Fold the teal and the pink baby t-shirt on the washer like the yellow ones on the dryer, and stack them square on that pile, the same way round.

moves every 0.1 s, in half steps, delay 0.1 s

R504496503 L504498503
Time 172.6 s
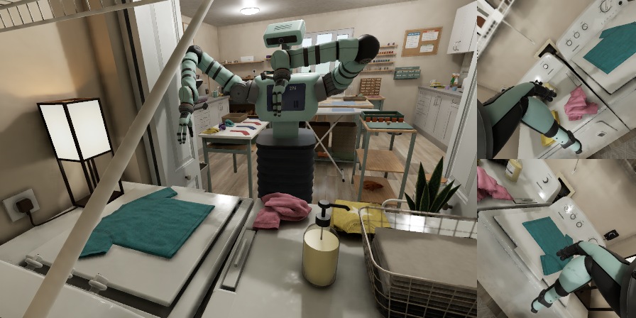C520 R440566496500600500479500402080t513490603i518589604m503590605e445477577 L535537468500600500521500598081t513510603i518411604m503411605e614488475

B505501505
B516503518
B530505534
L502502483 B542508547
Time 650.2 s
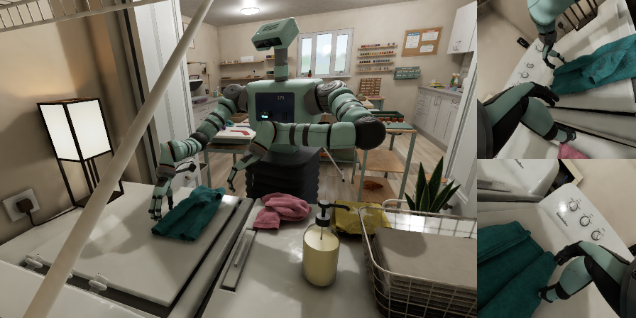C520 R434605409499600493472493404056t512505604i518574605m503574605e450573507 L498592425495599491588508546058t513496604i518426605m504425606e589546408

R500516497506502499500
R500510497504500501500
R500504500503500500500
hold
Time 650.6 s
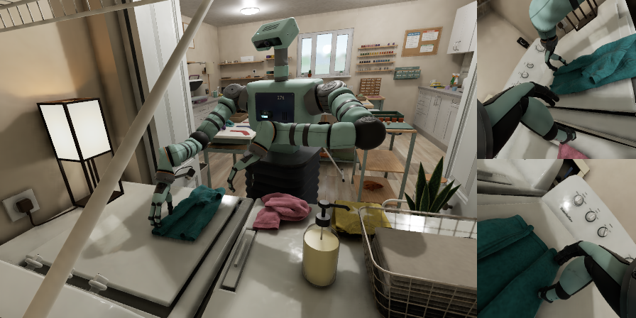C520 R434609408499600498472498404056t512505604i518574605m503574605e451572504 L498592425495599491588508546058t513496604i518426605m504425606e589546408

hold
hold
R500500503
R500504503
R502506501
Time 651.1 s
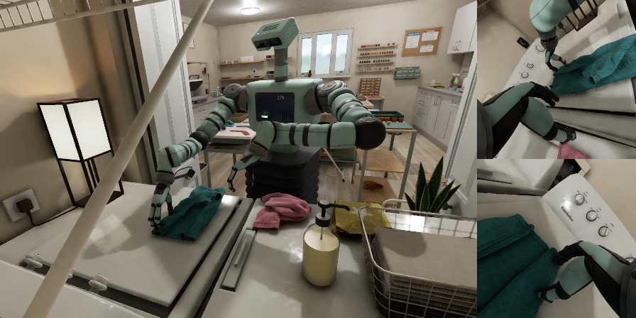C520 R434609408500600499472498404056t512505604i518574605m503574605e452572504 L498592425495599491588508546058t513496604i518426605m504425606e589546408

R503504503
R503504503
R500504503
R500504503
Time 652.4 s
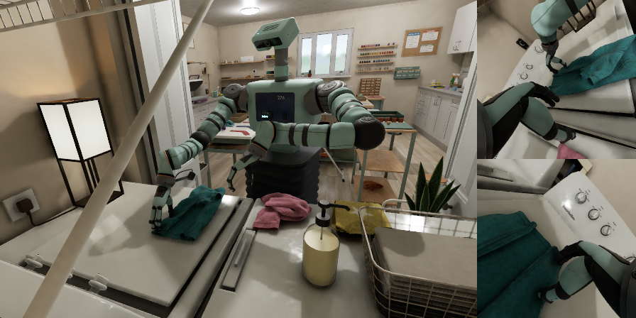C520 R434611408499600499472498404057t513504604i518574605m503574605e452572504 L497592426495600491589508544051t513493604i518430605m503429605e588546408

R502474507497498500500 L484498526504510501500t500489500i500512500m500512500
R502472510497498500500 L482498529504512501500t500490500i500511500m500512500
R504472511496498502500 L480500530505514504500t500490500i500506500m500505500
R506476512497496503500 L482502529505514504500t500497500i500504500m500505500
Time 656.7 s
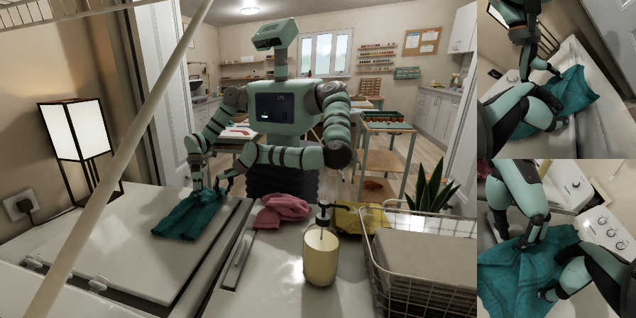C520 R456610450500600500503500400058t513504604i518575605m503574605e447589542 L479612452484599498598516513013t513473604i518448605m503448605e573565418

L500502500499500502500
hold
hold
Lt500501500
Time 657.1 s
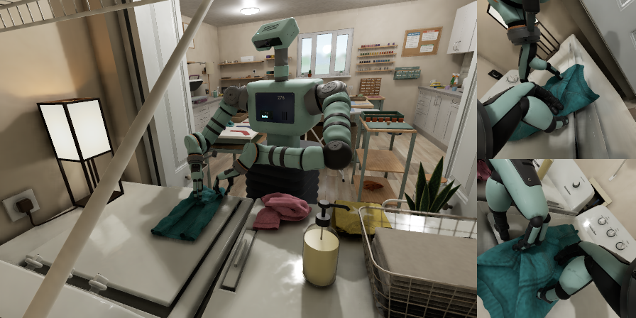C520 R456610450500600500503500400058t513504604i518575605m503574605e447589542 L479612452483599498598517513013t513473604i518448605m503448605e573565418

hold
R502498501 L502502501500500500500t499501500
R502500501
hold
R502500501 Lt500501501
R502500501
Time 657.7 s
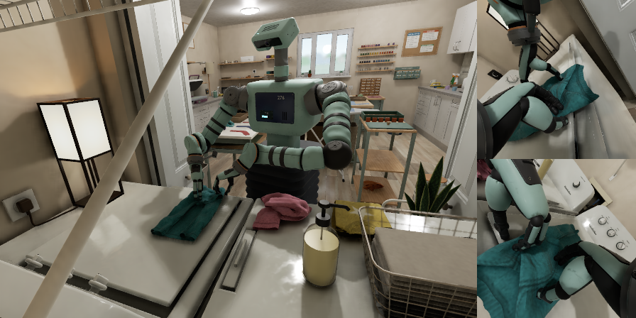C520 R456610450500600500503500400058t513504604i518575605m503574605e447589542 L479612452483599498598517513013t512473604i518448605m503448605e573565418

R502500501 L501502498
R500500500 Lm500499500
R500500500i500499500
R502500501 L500504500
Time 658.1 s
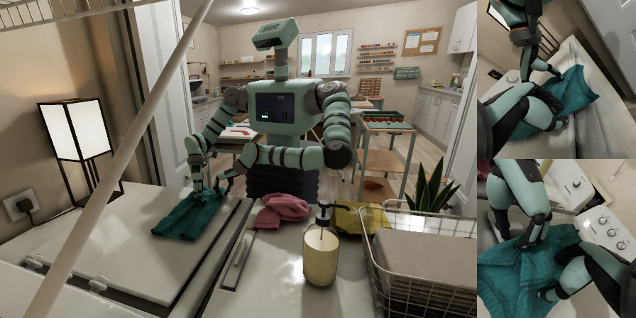C520 R456611450500600500503500400058t513504604i518575605m503574605e448589542 L479612452483599498598517513013t513473605i518448605m503448605e573565418

R502500501
Lt500502500
R500500500 L501502498
hold
Lm500501500
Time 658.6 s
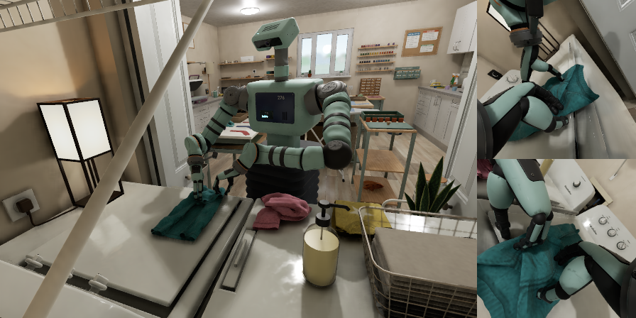C520 R456611450500600500503500400058t513504604i518574605m503574605e448589542 L479612452483599498598517513013t513473604i518448605m503447605e573565418

L502502501
Rt500501500
hold
R499498502 Lt500502501
R496500502 Lm500499500
R495500503
R493498505
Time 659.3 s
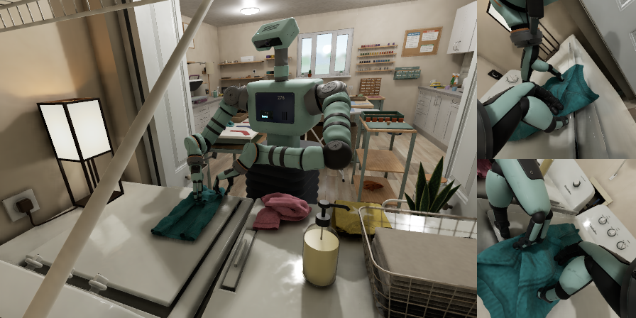C520 R456611450500600500503500400057t513504604i518574605m504574605e448589543 L479612452483599498598517513013t513473604i518448605m503448605e573565418

R492500504
R492500504
R492498504
R492498504
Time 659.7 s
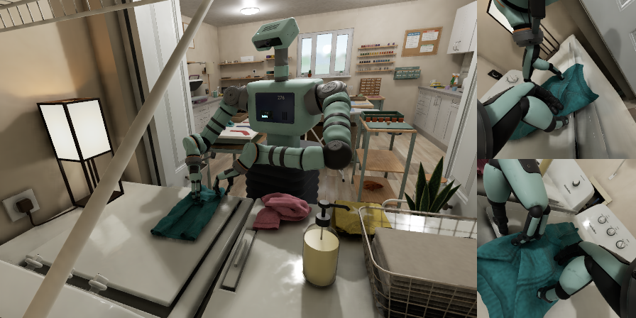C520 R454611451500600500503500400057t513505604i518574605m504574605e447589543 L479612452483599498598517513013t513473605i518448605m503447605e573565418

R492500504 Lt500503501
R492500504
R492498504i499500500 Lm500501500
R492498504
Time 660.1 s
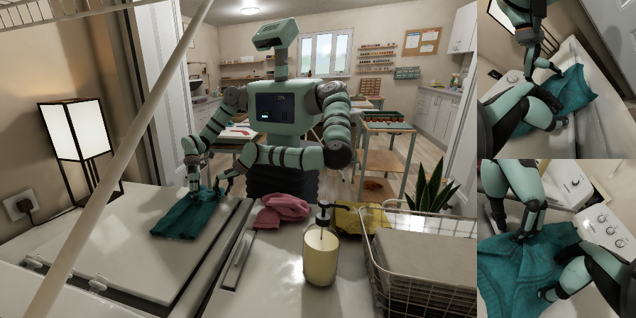C520 R452611451500600500503500400057t513505604i518574605m504574605e446588544 L479612452483599498598517513013t513473605i518448605m503447605e573565418

R493500502 Lt500503500
R493500502m499500499
R495498503
Rm499500500
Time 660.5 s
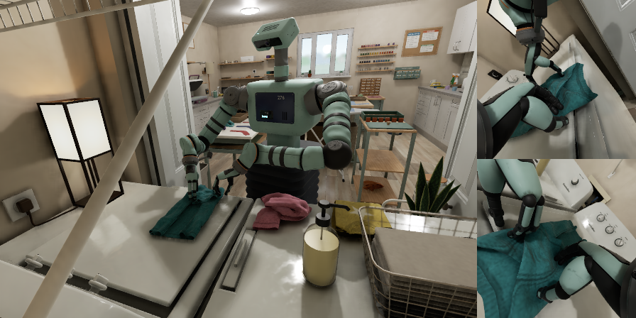C520 R451611452500600500503500400057t513505604i517574605m504574605e446588545 L478612452483599498598517513013t513474604i518448605m503447605e573565418

Ri501500500
hold
hold
R500482497
R496468492
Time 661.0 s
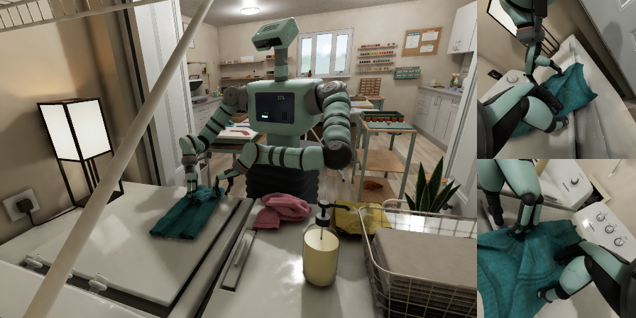C520 R450611452500600500503500400057t513505604i518575605m503575605e445588545 L478612452483599498598517513014t512474604i518448605m503447605e573565418

R494466488
R493472487500502500500m501500500
R489482481500508500500 Lt501502501
R489492478500514500500 Lm501501500
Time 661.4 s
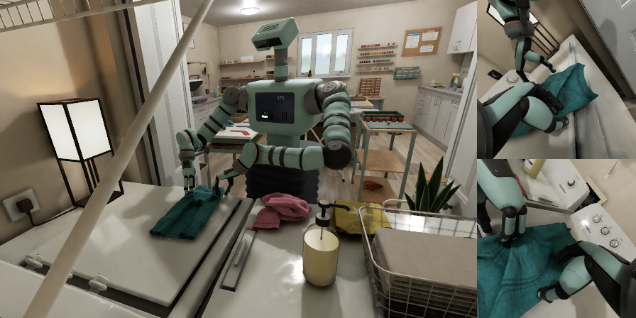C520 R448605449500600500501500400057t513505604i518575605m503575605e443585541 L478612452483599498598517513014t512474604i518448605m503448605e573565418

R489496476500518500500
R486498473499518502500
R484498472499518502500
R486498473500518500500
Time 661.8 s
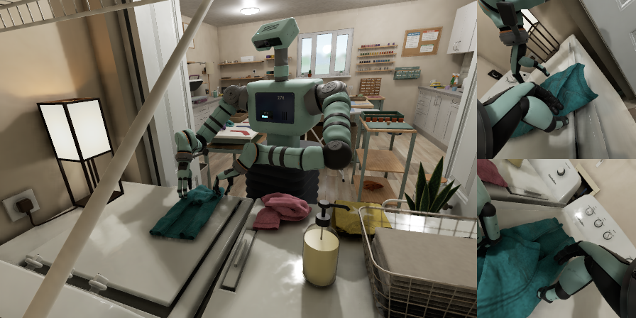C520 R445605443500600500488500401057t513505604i518575605m504575605e443584536 L478612452483599498598517513013t513473605i518448605m504448605e573565418

R486496476500518500500 Lm499500500
R489498478499516502500
R491502482499512502500
R493510487500508500500
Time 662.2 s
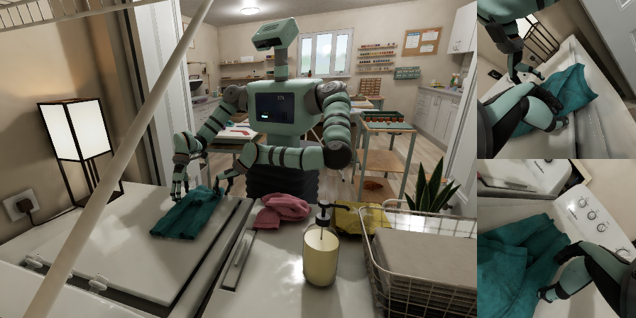C520 R442605437500600500476500403057t513505604i518575605m504575605e445584531 L478612452483599498598517513013t513474605i518448605m503448605e573565418

R495520491 Lm500499500
R496526492
R498518496
hold
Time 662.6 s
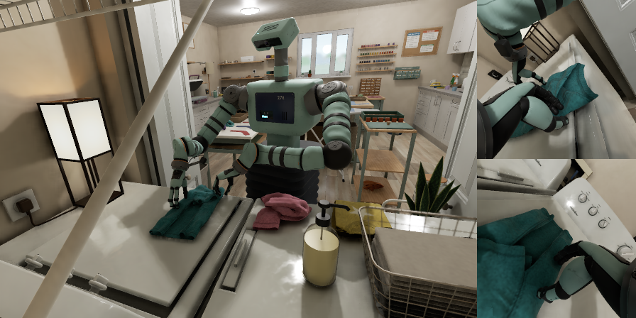C520 R441610435501600500474500404057t513505604i518575605m504575605e446584529 L478612452483599498598517513013t513473605i518448605m503448605e573565418

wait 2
R502498501
R502500501 Lt500503500
R502502501
R502502501
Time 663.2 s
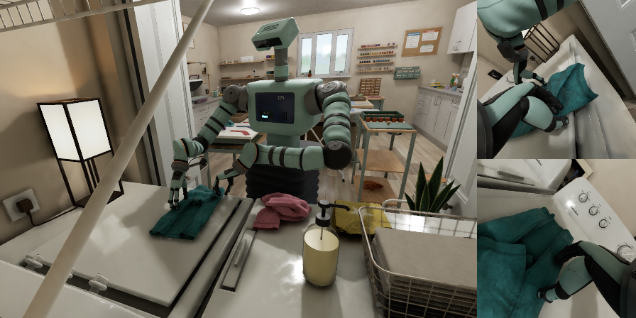C520 R441610435500600500474500403057t513505604i518575605m504575605e446585529 L479612452483599498598517513013t513473605i518448605m503448605e573565418

hold
R502500501
R502502501t499500500
R502502501
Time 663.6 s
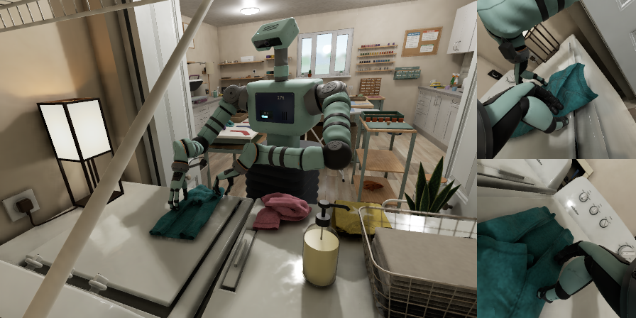C520 R441611435500600500474500403057t513505604i518575605m504575605e447585529 L478612452483599498598517513014t513474604i518448605m503448605e573565418

hold
Lt501503501
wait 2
R502482504 L501504498
R504468508i499499500
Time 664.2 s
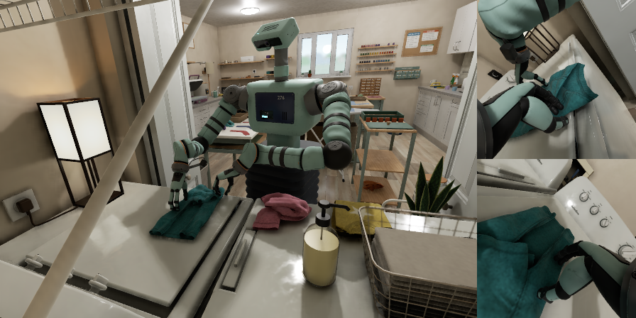C520 R441611435500600500474500403057t513505604i518575605m504575605e447585529 L478612452483599498598517513014t513474604i518448605m503448605e573565418

R504466514 L502502501
R506470521 L502502501m500501500
R512482533500502500500 Lt500503501
R518492545i501500500
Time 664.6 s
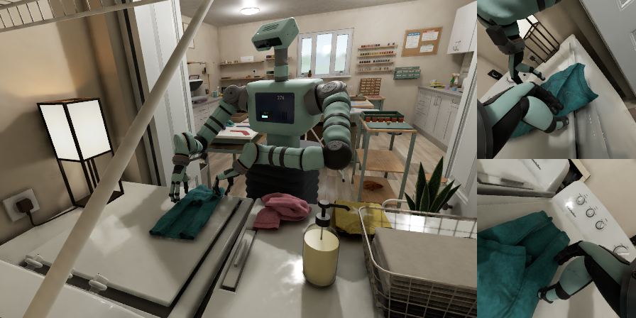C520 R442605439500600500474500404057t512505604i517574605m504575605e445584531 L478612452483599498598517513014t513474604i518448605m503448605e573565418

R520496552502502501500
R520498552 Lt500502501
R516504541
R510512526 Lm500499501
